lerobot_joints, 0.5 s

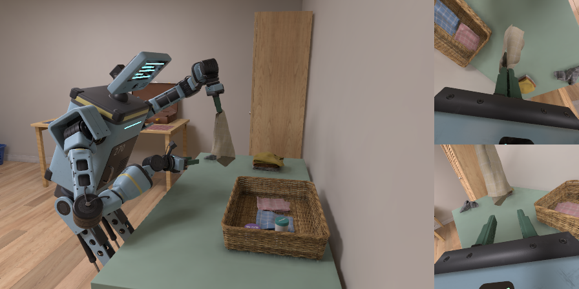R joints 54 43 -47 134 -149 31 22, 459 -36 194, 57 81 -13, 82 -58 1, 43. L joints 144 28 -85 83 101 -103 91, 542 148 403, 25 1 -97, -55 83 -13, 2. Torso joints 423. Base. Camera 821 -1345 622, -18 95 -25, 98 19 1
{"right_j1.pos": 54.4, "right_j2.pos": 43.2, "right_j3.pos": -46.8, "right_j4.pos": 133.7, "right_j5.pos": -148.7, "right_j6.pos": 31.3, "right_j7.pos": 22.1, "right_grip.pos": 39, "left_j1.pos": 143.7, "left_j2.pos": 27.6, "left_j3.pos": -85.4, "left_j4.pos": 83.0, "left_j5.pos": 101.1, "left_j6.pos": -103.3, "left_j7.pos": 91.2, "left_grip.pos": 2, "t1.pos": 423.1, "forward.pos": 0.0, "left.pos": 0.0, "turn_left.pos": 0.0}

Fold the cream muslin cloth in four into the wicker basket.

{"right_j1.pos": 44.4, "right_j2.pos": 33.3, "right_j3.pos": -40.9, "right_j4.pos": 136.9, "right_j5.pos": -160.0, "right_j6.pos": 40.1, "right_j7.pos": 21.3, "right_grip.pos": 39, "left_j1.pos": 144.8, "left_j2.pos": 24.2, "left_j3.pos": -87.4, "left_j4.pos": 79.3, "left_j5.pos": 103.5, "left_j6.pos": -102.2, "left_j7.pos": 110.1, "left_grip.pos": 0, "t1.pos": 423.3, "forward.pos": 0.0, "left.pos": 0.0, "turn_left.pos": 0.0}
